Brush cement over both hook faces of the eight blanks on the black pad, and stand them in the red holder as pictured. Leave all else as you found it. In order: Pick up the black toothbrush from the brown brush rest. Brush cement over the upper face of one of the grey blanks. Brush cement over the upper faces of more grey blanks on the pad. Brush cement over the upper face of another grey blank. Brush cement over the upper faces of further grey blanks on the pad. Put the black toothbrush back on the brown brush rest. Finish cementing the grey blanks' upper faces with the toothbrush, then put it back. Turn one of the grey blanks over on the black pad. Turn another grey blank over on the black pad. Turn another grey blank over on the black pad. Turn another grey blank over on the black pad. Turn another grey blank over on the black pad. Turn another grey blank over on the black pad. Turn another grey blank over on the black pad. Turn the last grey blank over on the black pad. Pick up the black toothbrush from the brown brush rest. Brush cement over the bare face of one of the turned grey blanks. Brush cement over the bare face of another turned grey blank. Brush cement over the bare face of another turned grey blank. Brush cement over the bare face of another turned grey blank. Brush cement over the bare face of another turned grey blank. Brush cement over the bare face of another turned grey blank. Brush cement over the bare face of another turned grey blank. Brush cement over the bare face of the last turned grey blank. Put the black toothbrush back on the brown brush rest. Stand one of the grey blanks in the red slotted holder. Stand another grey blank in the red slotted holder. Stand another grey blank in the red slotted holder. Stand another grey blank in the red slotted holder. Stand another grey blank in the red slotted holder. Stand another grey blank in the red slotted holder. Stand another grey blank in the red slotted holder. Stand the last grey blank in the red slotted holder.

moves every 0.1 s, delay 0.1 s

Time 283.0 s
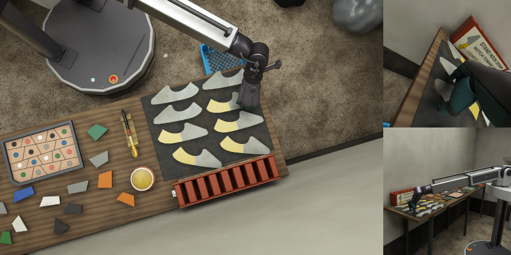C585 R549828308489599500503500400027t515516622i515580623m507537586r491532578l482532570e528774346

hold
Ri500499500
Rt500499500
Ri500499500
Ri500499500
hold
R500501500i500499500
hold
Rt500503500i500501500m500499500
Rt500508499i500496500m500499498r500499497l501500498
Rt501513498i501491500m500498496r500499496l502499496
Rt501513497i501490499m500498496r500499496
Rt501516497i501485498m500498496r500499496l502499496
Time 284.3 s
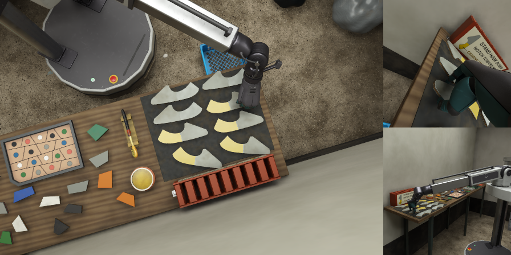C585 R549829308489599500503500400018t515522621i516573623m507535584r492531576l482531567e528774346

Rt501516497m500498496r500499496l502499496
R499496499500500499500t501514498i501488498m500499496r500499496l501499496
R497490499500500498500t501515497i501487498m500499496r500499496l501499496
R493477501500500496500t500512497i501488498m500499496r500499496
R489464503500500492500t500507498i501492499m500499496r500499496l501500498
